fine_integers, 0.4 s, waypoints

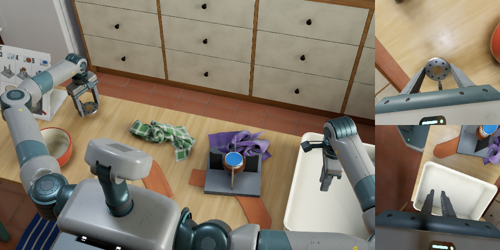R 434 -500 258, 0 0 -100, 98 20 0, 22. L 698 513 43, 0 0 -100, -92 38 0, 80. Base. Camera -482 -419 1522, 61 25 -75, 32 -95 -5
43430,-50014,25796,-19924,-24283,24,2183,69804,51323,4275,-17433,26101,-15,8033,0,0,0

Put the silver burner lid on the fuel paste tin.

43364,-50080,25791,-19924,-24283,2,2183,67602,44473,9612,-22302,22119,56,7034,13,-7,1
